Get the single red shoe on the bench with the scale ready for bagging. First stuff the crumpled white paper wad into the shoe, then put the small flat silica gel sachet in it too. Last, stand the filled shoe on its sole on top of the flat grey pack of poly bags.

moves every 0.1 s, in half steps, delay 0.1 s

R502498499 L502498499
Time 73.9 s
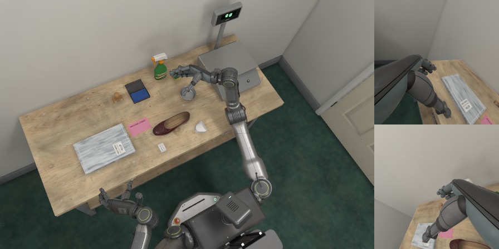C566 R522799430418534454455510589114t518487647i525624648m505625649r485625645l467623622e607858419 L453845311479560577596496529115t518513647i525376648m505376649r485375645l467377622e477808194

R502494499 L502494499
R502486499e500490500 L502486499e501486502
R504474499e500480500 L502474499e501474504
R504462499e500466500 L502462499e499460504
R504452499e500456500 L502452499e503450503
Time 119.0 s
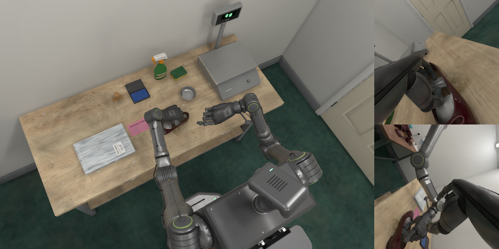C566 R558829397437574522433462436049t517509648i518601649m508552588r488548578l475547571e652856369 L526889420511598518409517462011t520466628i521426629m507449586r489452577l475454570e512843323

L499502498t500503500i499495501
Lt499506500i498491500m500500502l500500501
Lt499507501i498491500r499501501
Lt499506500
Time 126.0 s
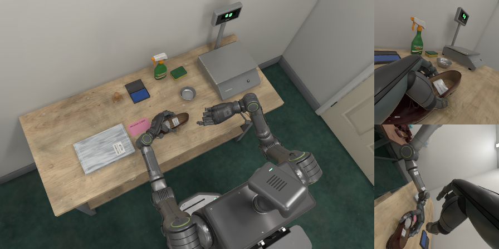C566 R558829397437574522433462436049t517509648i518601649m508552588r488548578l475547571e652856369 L521887417576560525516521403066t519491648i525403649m505411649r485411645l467409630e511858299

L499470498t500484499i500513499m500513498r500506500l500505500
L497444497t500483499l500505500
L491414493i500509499
L469408485t501481498
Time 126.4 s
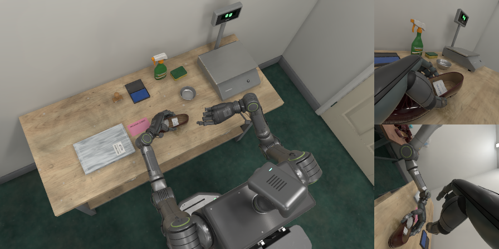C566 R558829397437574522433462436049t517509648i518601649m508552588r488548578l475547571e652856369 L520883417576560525516521403061t518489648i525409649m504414650r485415645l467413630e511858298

L434428470m501509497r500503499
L402460457
L383482450
L378494448
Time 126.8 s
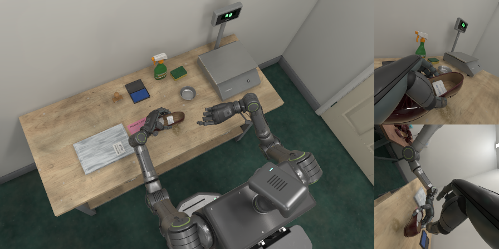C566 R558829397437574522433462436049t517509648i518601649m508552588r488548578l475547571e652856369 L511870412576560525516521403061t518490648i525409649m505414649r485416644l467414630e502858296

L378496448
L380498449
L380498449
L380498449
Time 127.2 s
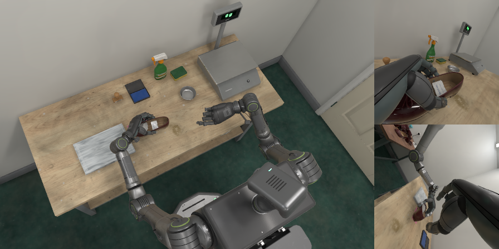C566 R558829397437574522433462436049t517509648i518601649m508552588r488548578l475547571e652856369 L488869403576560525515521403061t518490648i525409649m505414649r485416644l467414630e484855288

L380498449
L381496449500502500500
L381498449
L381498449
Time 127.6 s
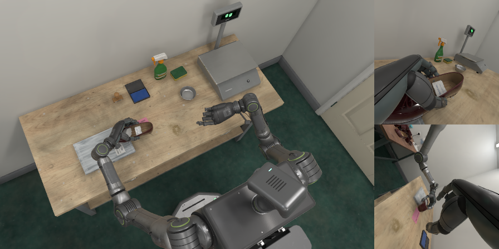C566 R558829397437574522433462436049t517509648i518601649m508552588r488548578l475547571e652856369 L464870393576560525515521403061t518490648i525409649m505414649r485416644l467414630e465846282

L381498449
L381496449
L385498450
L402502457
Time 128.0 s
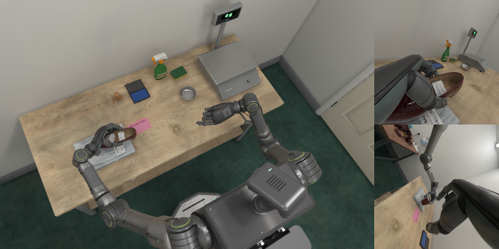C566 R558829397437574522433462436049t517509648i518601649m508552588r488548578l475547571e652856369 L445870385577559525515521403061t518490648i525409649m505414649r485416644l467414630e456838280

L432512470
L464516481
L488512492
hold
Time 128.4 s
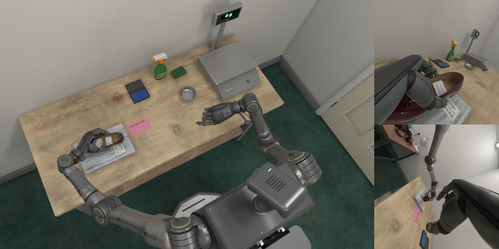C566 R557829397437574522433462436049t517509648i518601649m508552588r488548578l475547571e652856369 L430872379577559525515521403061t518490648i525409649m505414649r485416644l467414630e449830284

L502496499
hold
hold
hold
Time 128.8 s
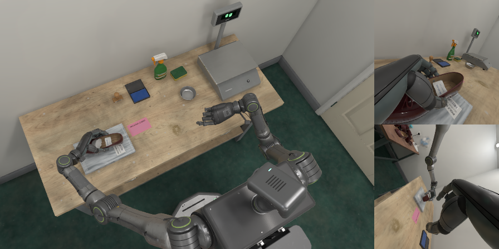C566 R557829397437574522433462436049t517509648i518601649m508552588r488548578l475547571e652856369 L429873379576560525515521403061t518490648i525409649m505414649r485416644l467414630e449830284

hold
L506496500i499508499r500501500
hold
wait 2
L502506499
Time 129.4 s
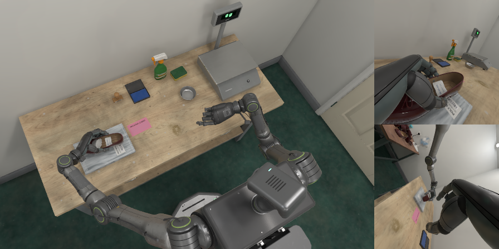C566 R557829397437574522433462436049t517509648i518601649m508552588r488548578l475547571e652856369 L430873379576560524515521403060t518490648i524409649m505414649r485416645l467414630e449830284

L502518499
L504526499
L504528499
L502528499
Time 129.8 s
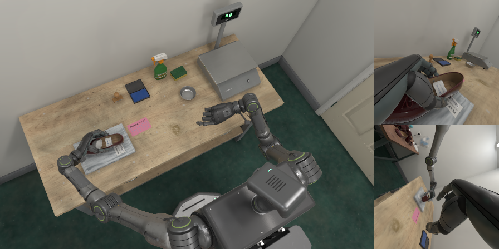C566 R557829397437574522433462436049t517509648i518601649m508552588r488548578l475547571e652856369 L430876379576560525515521403060t518490648i524409649m505414649r485416645l467414630e450829286

L502524499
L502514499
hold
hold
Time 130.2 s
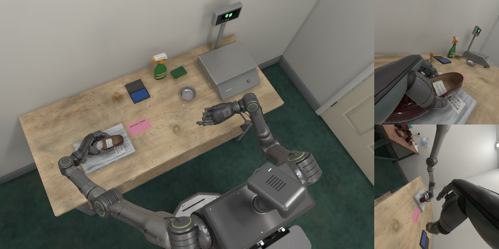C566 R558829397437574522433462436049t517509648i518601649m508552588r488548578l475547571e652856369 L430881379577559525515521403060t519489648i524409649m505414649r485416645l467414630e450828291

L503496497499500502500
hold
hold
hold
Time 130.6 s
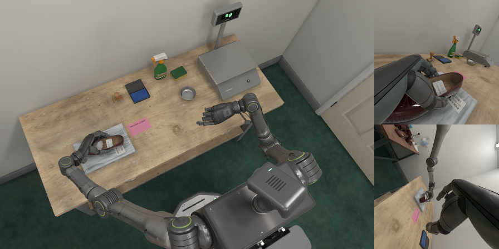C566 R558829397437574522433462436049t517509648i518601649m508552588r488548578l475547571e652856369 L430881379576560524515521403060t519489648i524409649m505414649r485416645l467414630e450828290

L503498497t499486499i500506499m500507498
Lt500495500i500502500m500503500
Lt500501500i500499500m500499500r500499500
Ll500499500
Lt499501500r500499500l500498500
Li500499500m500499500r500499500
Lt499503500i500498500m500497500r500497500l500496500
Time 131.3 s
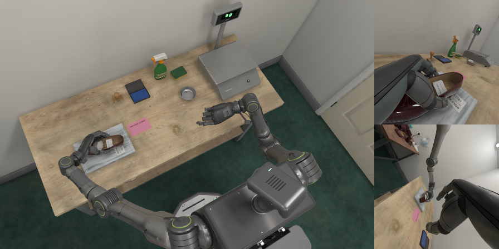C566 R557829397437574522433462436049t517509648i518601649m508552588r488548578l475547571e652856369 L430882379576560524515521403064t519491648i524406649m505412650r485415645l467413630e450828290

Lt499505500i500493500m500491500r500491500l500491500
Lt499506500i500489500m500486499r500486500l501487500
Lt499507500i500489500m500484499r500483500l500483499
L504496499t500508500i501490500m500487500r500483500l500485498
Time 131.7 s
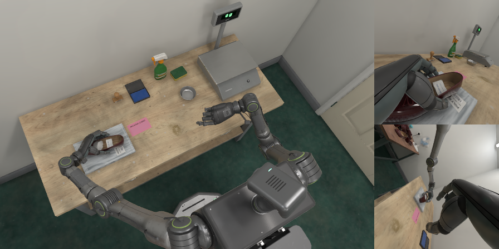C566 R557829397437574522433462436049t517509648i518601649m508552588r488548578l475547571e652856369 L430882379576560524515521403081t518497648i524396649m505400649r485403645l467400630e450828290

Lt500505500
Lt500501500i500498500m500497500l500496499
Lt500498500
L502492499t500497500
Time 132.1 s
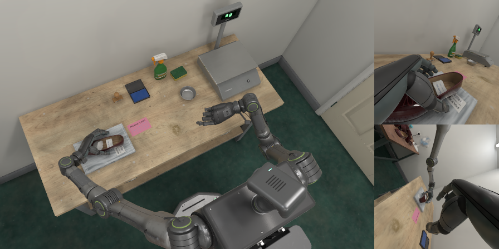C566 R558829397437574522433462436049t517509648i518601649m508552588r488548578l475547571e652856369 L430882379576560524515521403096t518503648i525389649m505390649r485389645l467388628e450828290

L502472499
L501450496
L500428494
L500416492
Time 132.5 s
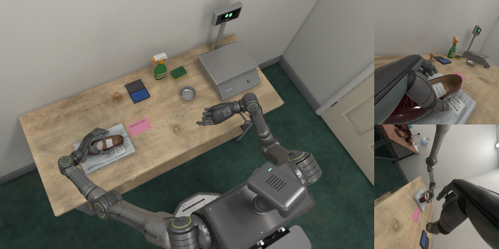C566 R558829397437574522433462436049t517509648i518601649m508552588r488548578l475547571e652856369 L429878379576560524514521403093t518500648i525390649m505389649r485389645l467389628e450829288

L510414480
L524418467
L538428447
L553436432
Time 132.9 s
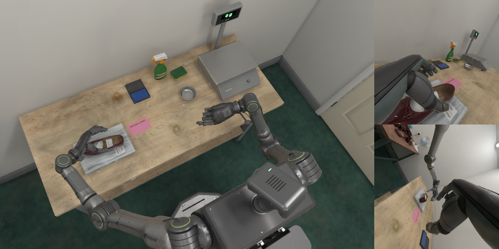C566 R558829397437574522433462436049t517509648i518601649m508552588r488548578l475547571e652856369 L430863376575561524514520403093t518500648i525390649m505389649r485389645l467389628e448831276

L555450431
L548462441
L532476461
L516488482
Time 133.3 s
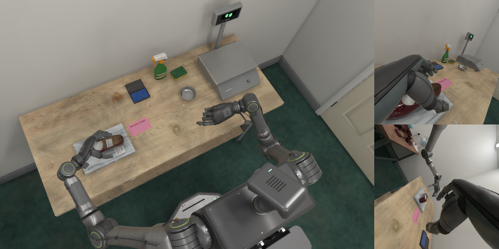C566 R558829397437574522433462436049t517509648i518601649m508552588r488548578l475547571e652856369 L440853364575561524515521403093t518500648i525390649m505389649r485389645l467389628e448835255

hold
hold
hold
hold
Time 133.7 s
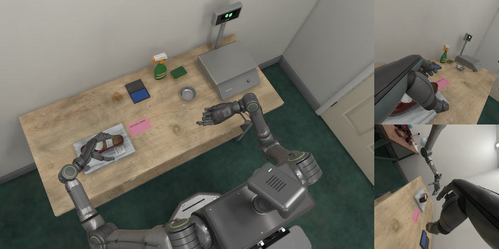C566 R557829397437574522433462436049t517509648i518601649m508552588r488548578l475547571e652856369 L441853363576560524515521403093t518500648i525390649m505389649r485389645l467389628e448835255

hold
hold
hold
hold
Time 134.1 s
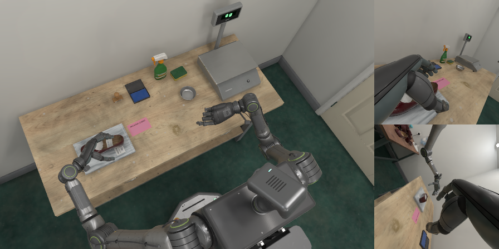C566 R557829397437574522433462436049t517509648i518601649m508552588r488548578l475547571e652856369 L441853363576560524515521403093t518500648i525390649m505389649r485389645l467389628e448835255

hold
hold
hold
hold
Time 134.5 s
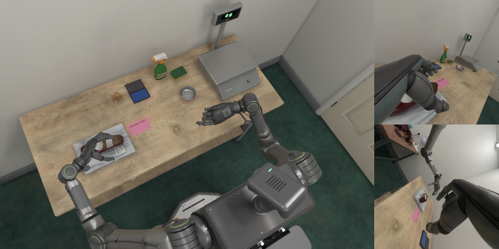C566 R557829397437574522433462436049t517509648i518601649m508552588r488548578l475547571e652856369 L441853363576560524515521403093t518500648i525390649m505389649r485389645l467389628e448835255

done
